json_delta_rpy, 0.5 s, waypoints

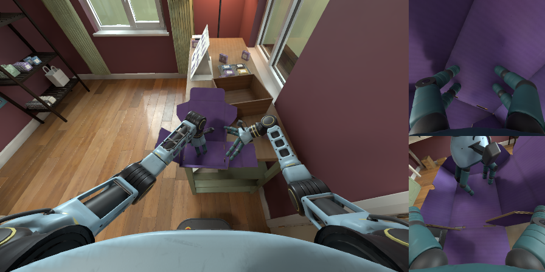R 497 -108 893, -7 82 -57, 98 -5 -20, 112, tips 18 -94 113, 19 94 113, -19 94 114, -19 -94 113. L 498 35 837, 0 0 -100, -89 -45 0, 58, tips 19 38 131, 19 -37 131, -19 -38 131, -19 38 131. Base. Head 0 54. Camera 124 -1 1477, 58 0 -81, 0 -100 0

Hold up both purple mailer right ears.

{"right": {"position": {"x": -25.7, "y": 4.7, "z": -11.2}, "rotation": {"roll": 0.3, "pitch": -8.7, "yaw": -0.1}, "thumb": {"thumb_x": 0.0, "thumb_y": -0.1, "thumb_z": -1.1}, "index": {"index_x": 0.0, "index_y": -1.5, "index_z": 1.6}, "middle": {"middle_x": 0.0, "middle_y": 1.0, "middle_z": -1.0}, "ring": {"ring_x": 0.0, "ring_y": -0.7, "ring_z": -1.3}}, "left": {"position": {"x": -1.5, "y": 1.1, "z": -9.6}, "rotation": {"roll": 0.3, "pitch": 0.2, "yaw": 0.1}, "grip": 0.53, "thumb": {"thumb_x": -1.0, "thumb_y": 0.0, "thumb_z": 0.0}, "index": {"index_x": 0.0, "index_y": -1.0, "index_z": 0.1}, "middle": {"middle_x": 0.0, "middle_y": 1.0, "middle_z": 0.2}, "ring": {"ring_x": 0.0, "ring_y": 1.1, "ring_z": 0.1}}, "base": {"forward": -0.1, "left": 0.0, "turn_left": 0.0}}
